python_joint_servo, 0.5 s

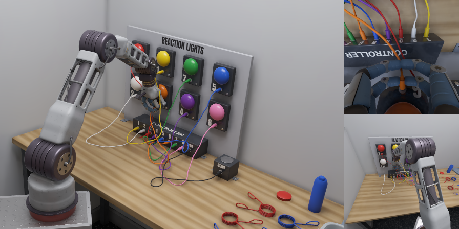R joints 40 33 86 -7 43 -71, 833 -456 149, 18 -26 -95, 81 59 -1, 0, tips 18 -6 130, 18 5 130, -18 11 129, -18 -10 129. Torso joints 301. Base. Camera -925 -72 893, 89 -24 -39, -23 -97 8
arm.servo_j([0.690, 0.580, 1.496, -0.123, 0.755, -1.244])
arm.gripper.move(0.000)
arm.move_thumb(0.018, -0.006, 0.130)
arm.move_index(0.018, 0.005, 0.130)
arm.move_middle(-0.018, 0.011, 0.129)
arm.move_ring(-0.018, -0.010, 0.129)
torso.move(0.301)
base.move(0.000, 0.000, 0.000)

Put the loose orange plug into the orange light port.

arm.servo_j([0.697, 0.598, 1.433, -0.110, 0.790, -1.261])
arm.move_thumb(0.018, 0.014, 0.114)
arm.move_index(0.018, -0.025, 0.103)
arm.move_middle(-0.018, -0.018, 0.105)
arm.move_ring(-0.018, 0.020, 0.105)
